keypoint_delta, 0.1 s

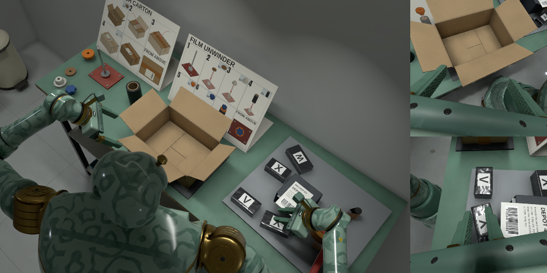R 249 1183 485, -55 74 39, 49 -9 87, 23. L -284 1050 724, 60 78 14, 23 0 -97, 110. Base. Camera 1312, 1 83 55, 100 -1 0

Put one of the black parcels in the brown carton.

R488512523516516479506522468 L500500500
